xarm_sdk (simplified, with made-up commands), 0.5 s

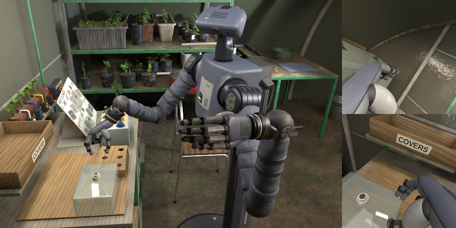R 574 -36 165, 5 37 -93, 99 -14 0, 48, tips 15 15 124, 24 78 125, 6 78 125, -10 40 66, -22 39 60. L 360 487 529, 86 -49 -13, -50 -79 -36, 96, tips 15 12 123, 21 -106 124, 4 -106 125, -13 -107 122, -28 -104 102. Base. Camera 564 1028 828, -25 -87 -43, -96 27 0
right.set_servo_cartesian([574.0, -35.7, 164.6, -179.9, -21.9, 81.7])
right.set_gripper_position(421)
right.move_thumb(14.9, 15.5, 124.5)
right.move_index(23.6, 77.8, 125.4)
right.move_middle(6.2, 78.4, 125.3)
right.move_ring(-9.7, 40.3, 66.4)
right.move_little(-21.6, 38.9, 59.9)
left.set_servo_cartesian([360.2, 487.1, 529.3, -110.4, -67.3, -100.5])
left.set_gripper_position(850)
left.move_thumb(15.0, 12.0, 123.1)
left.move_index(21.1, -105.6, 124.2)
left.move_middle(4.0, -106.2, 125.3)
left.move_ring(-12.6, -106.9, 121.5)
left.move_little(-28.1, -104.4, 102.2)
base.move(0.0, 0.0, 0.0)

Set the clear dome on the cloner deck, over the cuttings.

right.set_servo_cartesian([593.4, 42.9, 153.7, -180.3, -20.0, 89.1])
right.set_gripper_position(424)
right.move_thumb(14.2, 15.6, 124.5)
right.move_index(23.6, 77.6, 125.4)
right.move_ring(-9.8, 40.0, 66.1)
right.move_little(-21.3, 39.7, 59.5)
left.set_servo_cartesian([360.1, 486.7, 529.5, -110.3, -67.3, -100.6])
